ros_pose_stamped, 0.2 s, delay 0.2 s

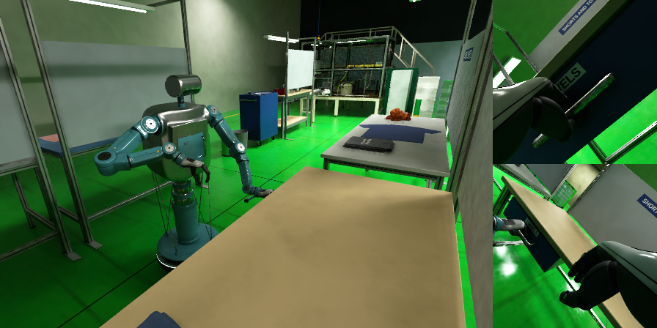R 435 -189 908, 28 13 -95, 86 40 30, 28, tips 15 25 125, 21 68 125, 4 68 126. L 656 173 675, 78 4 -63, -63 -3 -78, 0, tips 12 -44 119, 17 -50 123, 3 -46 121. Base. Camera 1380 -1013 1435, -59 73 -34, 79 62 -3
right_pose: {position: {x: 0.4350, y: -0.1892, z: 0.9080}, orientation: {x: 0.530, y: 0.834, z: 0.129, w: 0.084}}
right_gripper: {position: 0.0278}
right_thumb: {thumb_x: 0.0147, thumb_y: 0.0253, thumb_z: 0.1249}
right_index: {index_x: 0.0211, index_y: 0.0680, index_z: 0.1251}
right_middle: {middle_x: 0.0039, middle_y: 0.0683, middle_z: 0.1255}
left_pose: {position: {x: 0.6563, y: 0.1734, z: 0.6749}, orientation: {x: -0.655, y: 0.621, z: -0.296, w: 0.313}}
left_gripper: {position: 0.0000}
left_thumb: {thumb_x: 0.0119, thumb_y: -0.0444, thumb_z: 0.1192}
left_index: {index_x: 0.0171, index_y: -0.0499, index_z: 0.1230}
left_middle: {middle_x: 0.0029, middle_y: -0.0464, middle_z: 0.1210}
base: {forward: 0.0000, left: 0.0000, turn_left: 0.000}

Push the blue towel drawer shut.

right_pose: {position: {x: 0.4351, y: -0.1892, z: 0.9081}, orientation: {x: 0.530, y: 0.834, z: 0.129, w: 0.084}}
right_thumb: {thumb_x: 0.0148, thumb_y: 0.0246, thumb_z: 0.1248}
right_index: {index_x: 0.0212, index_y: 0.0688, index_z: 0.1252}
right_middle: {middle_x: 0.0037, middle_y: 0.0686, middle_z: 0.1258}
left_pose: {position: {x: 0.6532, y: 0.1739, z: 0.6785}, orientation: {x: -0.658, y: 0.622, z: -0.293, w: 0.308}}
left_gripper: {position: 0.0446}
left_thumb: {thumb_x: 0.0122, thumb_y: -0.0131, thumb_z: 0.1216}
left_index: {index_x: 0.0245, index_y: -0.0775, index_z: 0.1280}
left_middle: {middle_x: 0.0001, middle_y: -0.0776, middle_z: 0.1272}
base: {forward: -0.0001, left: 0.0000, turn_left: 0.000}
